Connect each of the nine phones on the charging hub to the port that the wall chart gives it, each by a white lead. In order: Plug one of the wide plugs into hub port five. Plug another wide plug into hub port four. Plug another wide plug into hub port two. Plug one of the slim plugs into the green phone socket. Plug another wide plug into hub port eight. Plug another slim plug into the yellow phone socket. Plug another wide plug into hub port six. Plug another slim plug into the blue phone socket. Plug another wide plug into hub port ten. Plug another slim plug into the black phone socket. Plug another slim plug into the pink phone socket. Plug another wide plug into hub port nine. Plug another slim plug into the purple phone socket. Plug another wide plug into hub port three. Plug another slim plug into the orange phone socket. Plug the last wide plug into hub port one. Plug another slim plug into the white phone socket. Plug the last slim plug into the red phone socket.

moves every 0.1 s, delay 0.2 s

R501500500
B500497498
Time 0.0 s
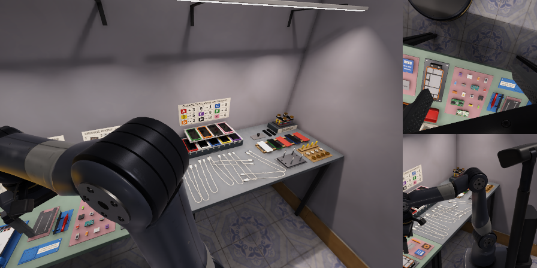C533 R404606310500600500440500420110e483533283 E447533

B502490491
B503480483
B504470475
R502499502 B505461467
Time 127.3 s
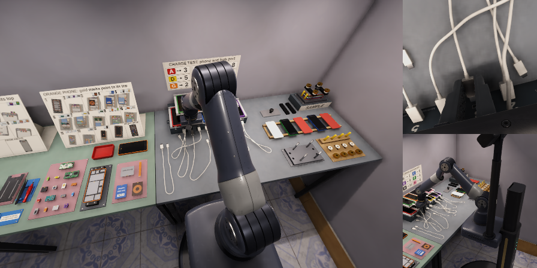C552 R487678390500600500402500480015e509558334 E489552

hold
hold
R500499502
R499498504
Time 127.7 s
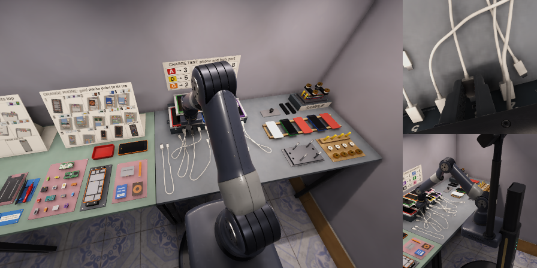C552 R487678390500600500402500480015e509558334 E489552

R499499505
R500499505
R500499506
R499499508
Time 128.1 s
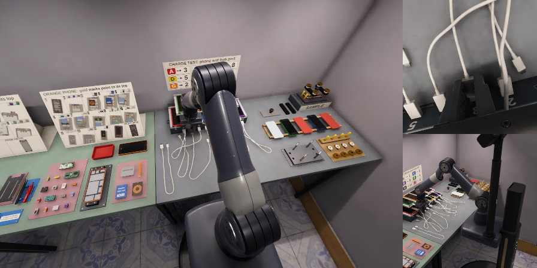C552 R487678391500600500402500480015e509559335 E489552

R498499510
R498499511
hold
hold
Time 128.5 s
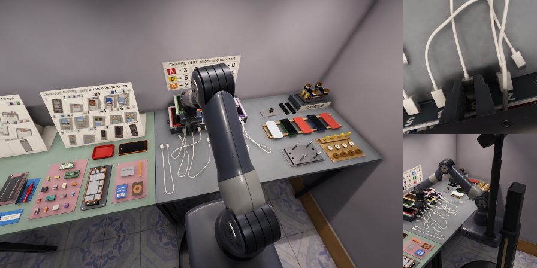C552 R486678394500600498402500480015e508562337 E489552

hold
hold
hold
hold
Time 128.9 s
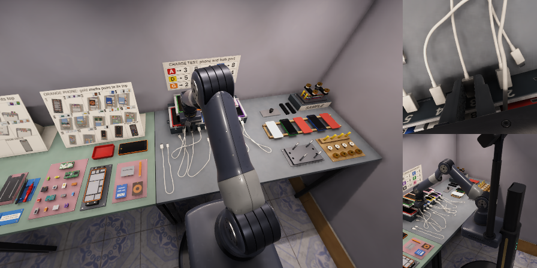C552 R486678395500600498402500480015e508562338 E489552

hold
hold
hold
R499499507
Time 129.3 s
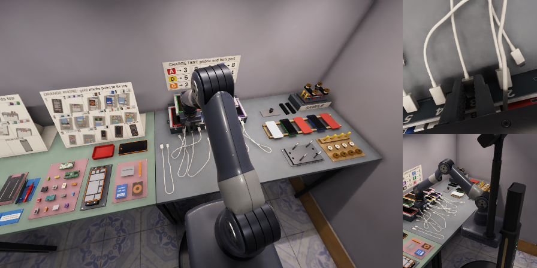C552 R486678395500600498402500480015e508562337 E489552

hold
hold
R500499502
R501499499
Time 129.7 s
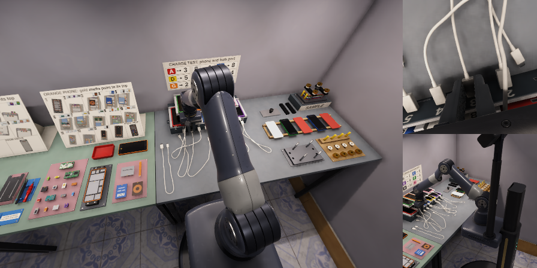C552 R486678395501600498402500480015e508562338 E489552

R501499498
R501499498
hold
hold
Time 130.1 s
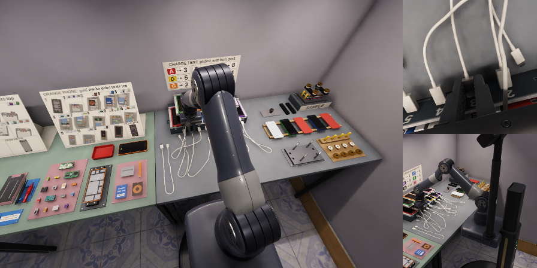C552 R486678394500600500402500480015e509561336 E489552

R501499498500500500510
R501499498500500500508
hold
hold
R500492499
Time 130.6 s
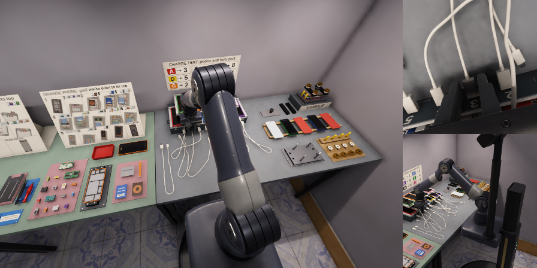C552 R486678394500600500402500480023e509561336 E489552

R500478499500499500500
R499465498500496500500
R497457496500493500500
R494459494500491500500
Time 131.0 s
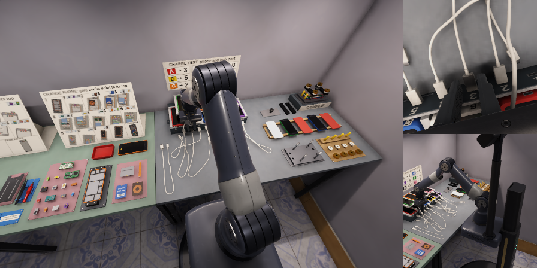C552 R486672393500600500402500479023e509558334 E489552

R492467493500492500500
R488478491500494500500
R482488487500494500500
R480499485500494500500
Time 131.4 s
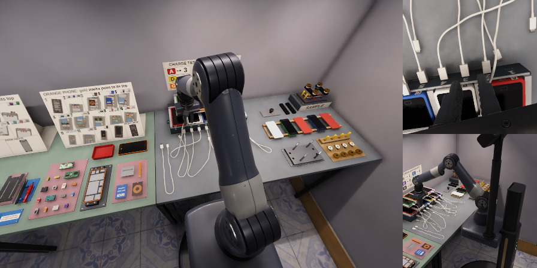C552 R483656391500600500406500467023e510550327 E489552

R480509485500493500500
R484521487500493500500
R489532491500492501500
R494535495499493501500
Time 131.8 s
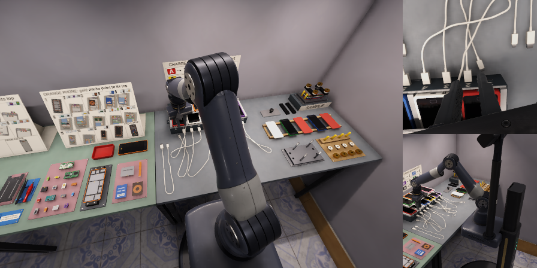C552 R474657385500600500409501458023e506549323 E489552

R498532497
R500522498
R500509499501500500500
hold
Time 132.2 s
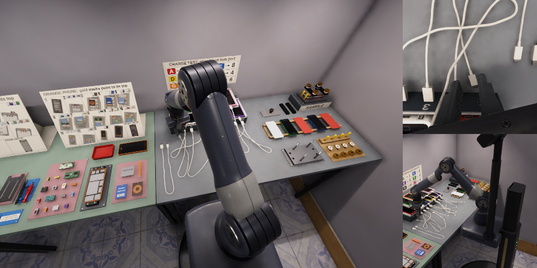C552 R471672383500600499413500451023e502555328 E489552

hold
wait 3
R502498499
hold
hold
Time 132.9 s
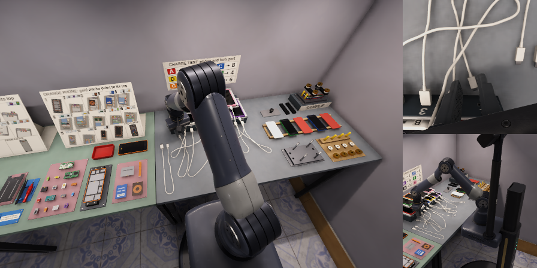C552 R471673383500600500413500451023e501556329 E489552

hold
R502516495500501500490
R503530492
R502527495500501500500
R502515498
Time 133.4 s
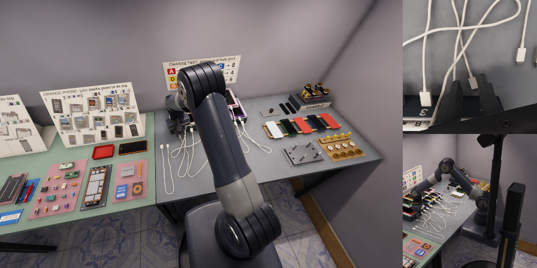C552 R472675383500600500412500452023e501557330 E489552

R501507499
hold
hold
hold
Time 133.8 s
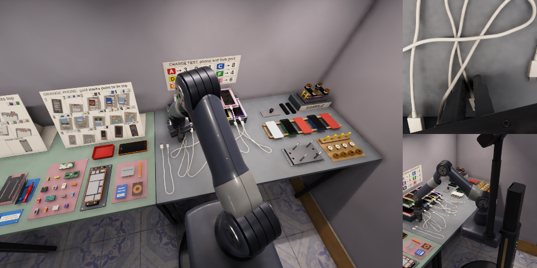C552 R472684381500600500412500453013e499561332 E489552

R501500499500500500487
hold
hold
hold
R497499498500506500500
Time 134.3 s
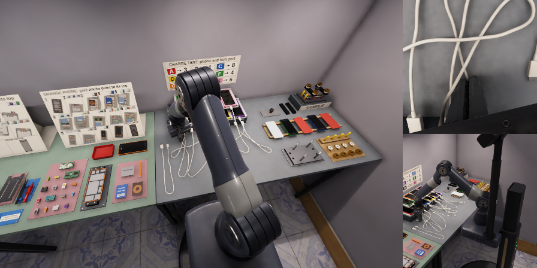C552 R472684381500600500412500453003e499561332 E489552

R490499495500516500500
R488499494500517500500
R494498497500509500500
hold
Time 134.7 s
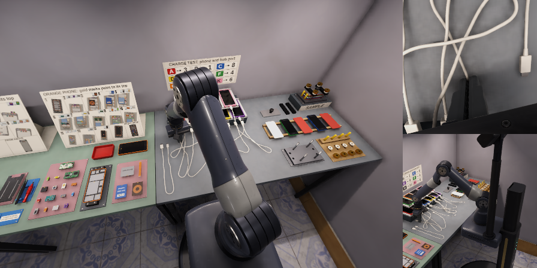C552 R469684380500600500406500466002e498561332 E489552

R501499500
hold
hold
R501499499
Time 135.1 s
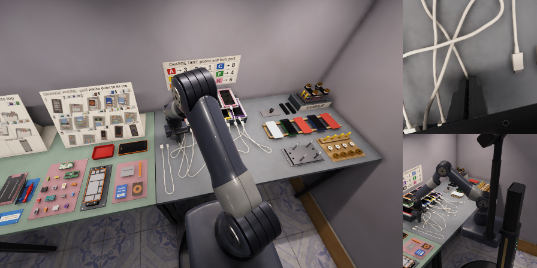C552 R468684380500600500404500470002e497561331 E489552

hold
R501499499500500500520
hold
hold
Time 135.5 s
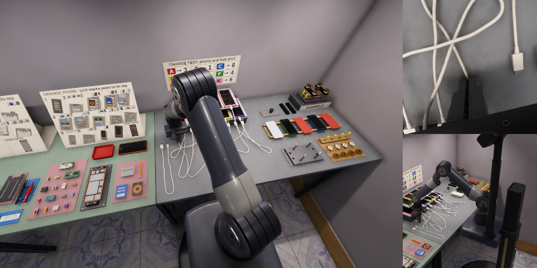C552 R468684380500600500404500470007e497561331 E489552

hold
hold
hold
R500499501
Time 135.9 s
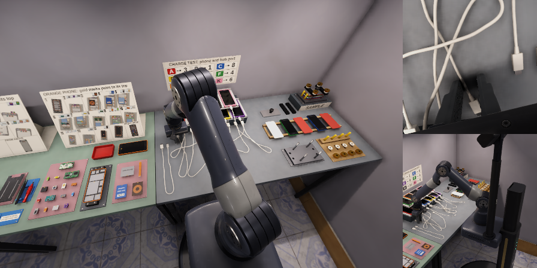C552 R468684380500600500405500470022e497561331 E489552

R499499506
R498500510
R497500511
R497499510
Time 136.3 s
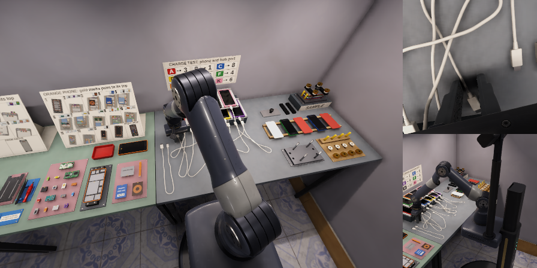C552 R468684382500600500405500470022e497562332 E489552

hold
R501500500
hold
hold
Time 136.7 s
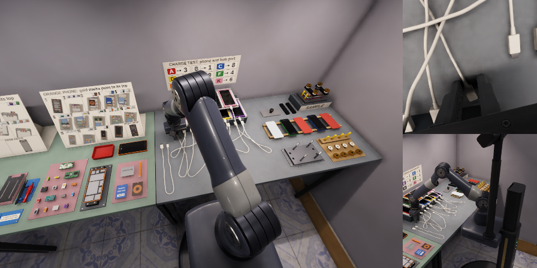C552 R466684385500600500405500470023e496564334 E489552

R502499503500497501500
R502499506500495501500
R502499504500496500500
hold
hold
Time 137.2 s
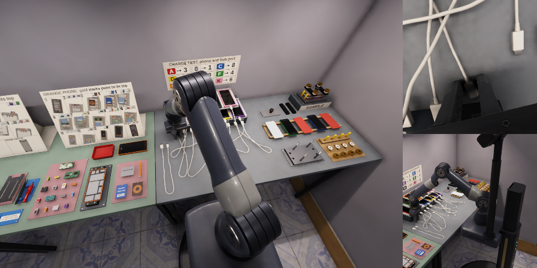C552 R467684387500600499406500466022e497565334 E489552

R500499499501500500478
hold
R501499499500500500500
hold
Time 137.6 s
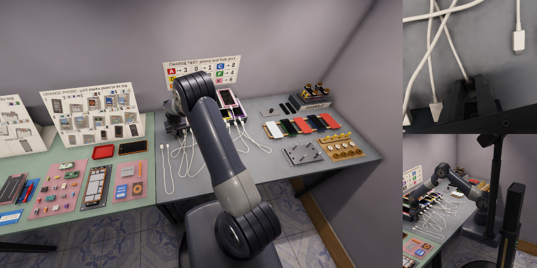C552 R467684387500600500406500465013e497565334 E489552

R501498499
R501494499
R501487499
R501473500
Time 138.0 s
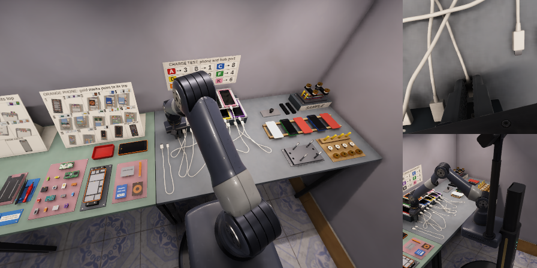C552 R467683387500600500406500465011e497565334 E489552

R501460500
R501451499
R501448499
R501450499500501500500
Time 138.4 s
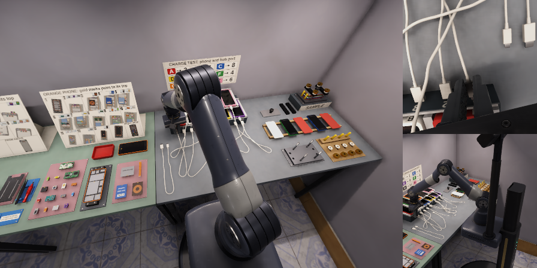C552 R467670387500600500406500465011e499559330 E489552

R503456500500503500500
R508467504500503500500
R516478509499503500500
R526489514499503500500
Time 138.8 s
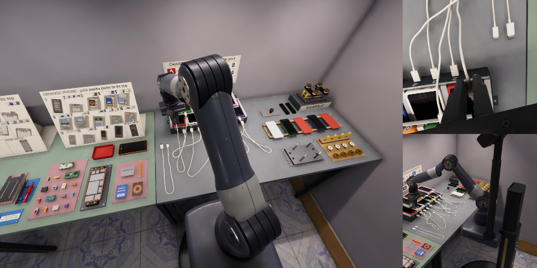C552 R468648388500600501405500468011e504548322 E489552

R535496520500504500500
R543499523500505500500
R546500525501505500500
R543500524501504500500
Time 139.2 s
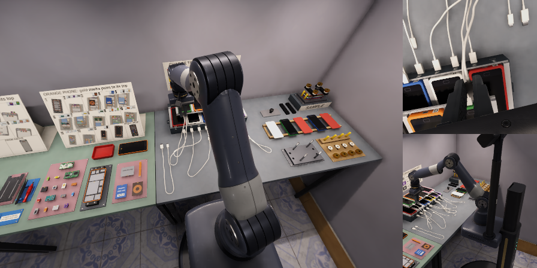C552 R480645394500600499404500473011e509548324 E489552

R536502520500503500500
R526509514500503500500
R517519509
R508524504
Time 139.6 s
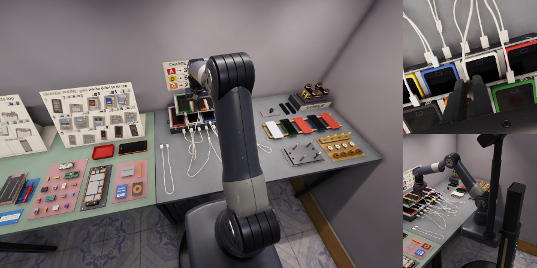C552 R497647405499600499402499479011e517551330 E489552

R503526500
R501516499
hold
hold
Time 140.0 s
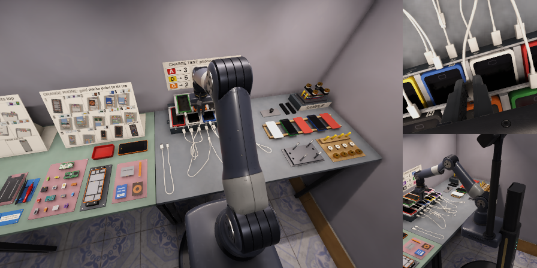C552 R500657406500600499402500480011e518556335 E489552

R500499499
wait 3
R500499498
hold
hold
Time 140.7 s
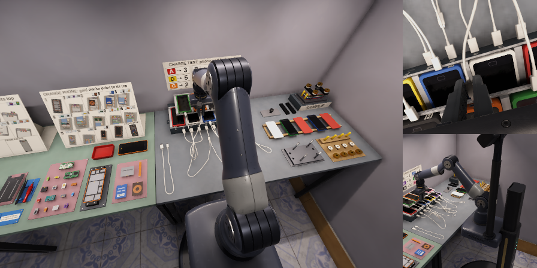C552 R499657406500600500402500480011e518556335 E489552

hold
R503499503
R504499506
R503500506
R501500505
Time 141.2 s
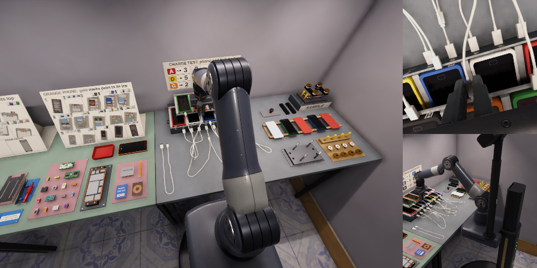C552 R500657408500600500402499480011e518557336 E489552

R500500505
R499500507
R498500509
R498500510
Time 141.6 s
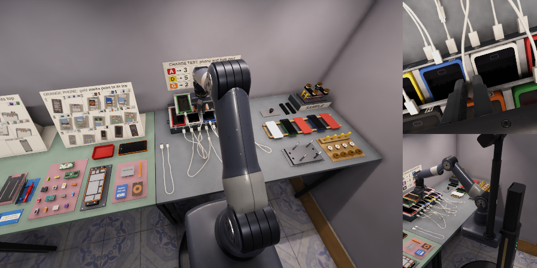C552 R500657410500600499402499480011e518558337 E489552

R499500508
hold
R499500508503500500500
hold
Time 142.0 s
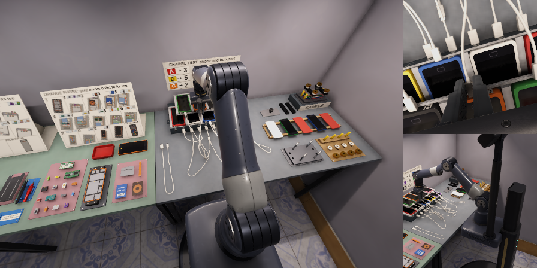C552 R500657411500600497402499480011e517560339 E489552

hold
R500500503
R500501499
R501500498
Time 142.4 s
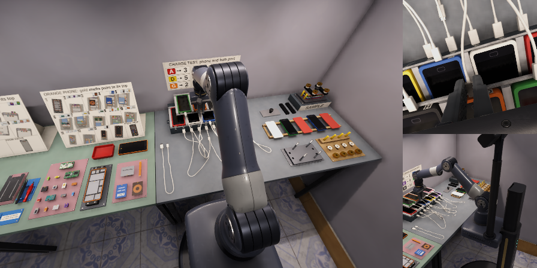C552 R500657411500600498402500480011e517560339 E489552

hold
hold
R501500499500500500512
hold
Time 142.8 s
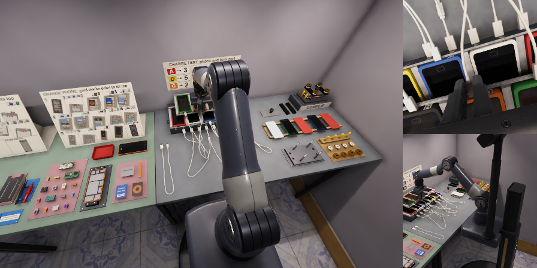C552 R500657410500600500402500480011e518559337 E489552

hold
R500499499
R499493498
R496483496
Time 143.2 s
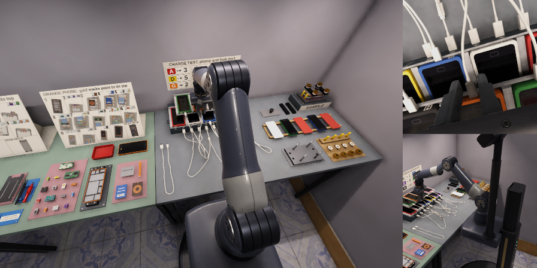C552 R500658410500600500402500480023e518559337 E489552

R491480491
R483487486
R474494480
R466499473500499500500
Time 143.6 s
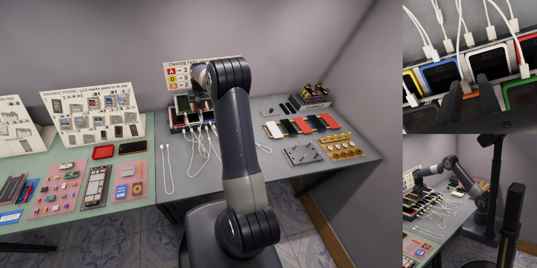C552 R496651407500600500402500480023e516555333 E489552

R461501469
R459502467500499500500
R460507468
R462517470499499501500
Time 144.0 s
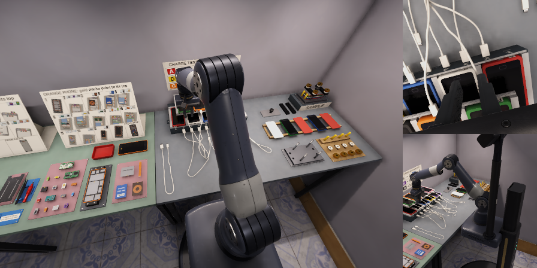C552 R481652396500600500402500479023e511551328 E489552

R464523471
R465525472500499500500
R464526472500498500500
R464526472
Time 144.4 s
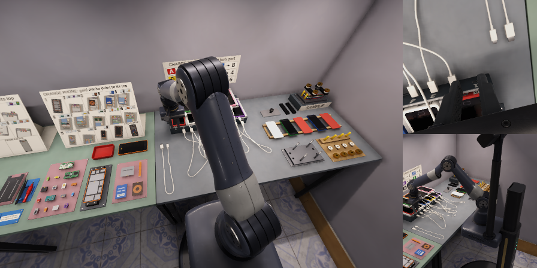C552 R464659383500600500403500477023e502551324 E489552

R468523474
R474519479
R483512486
hold
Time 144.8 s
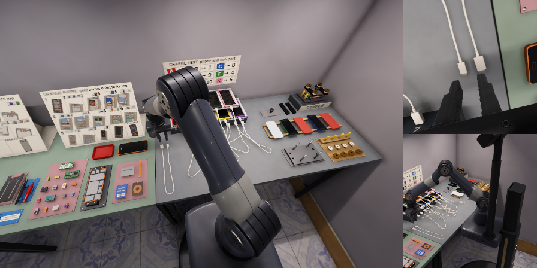C552 R449671371501600500403500476023e491556322 E489552

hold
R502499500
R501499499500499500500
hold
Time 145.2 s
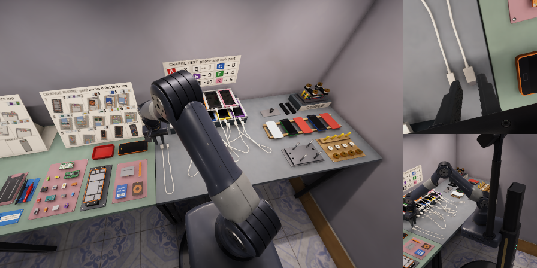C552 R446673369500600500403500476023e488558321 E489552

hold
hold
hold
R502499500
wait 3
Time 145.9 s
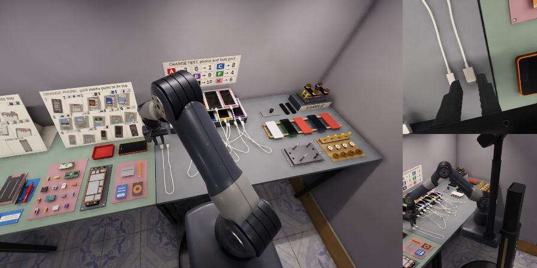C552 R446673369500600500403500475023e488558321 E489552

R502515499
R502530499
R502527499
R501515500
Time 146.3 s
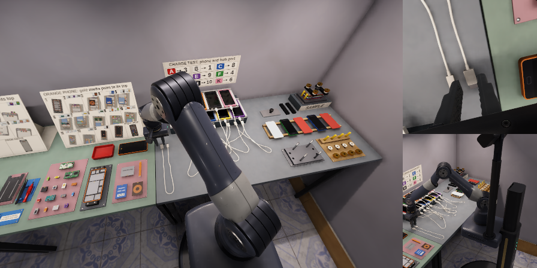C552 R446678369500600499403500475023e487559322 E489552

R501506499
R501501499
hold
hold
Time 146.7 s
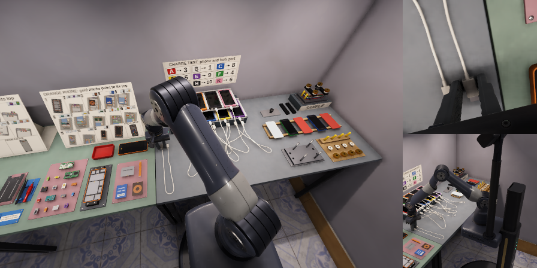C552 R446684369500600500403500475023e485564325 E489552

R501500499500500500477
hold
hold
hold
R502497500
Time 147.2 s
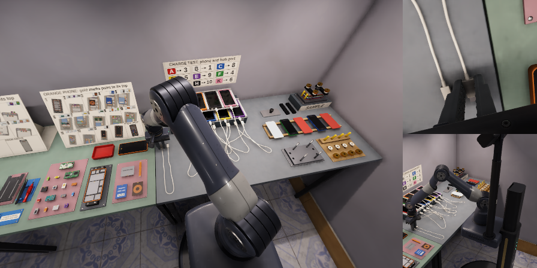C552 R446684369500600500403500475015e485564325 E489552

R502491500
R508485505
R519483514500501500500
R529486522500502500500
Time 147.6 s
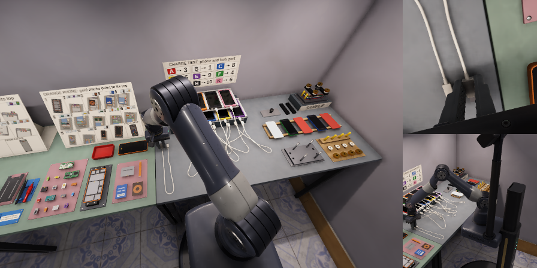C552 R447681369500600500403500475015e486563324 E489552

R535491528500503500500
R535497528500503500500
R529502523501502500500
R519503514501501500500
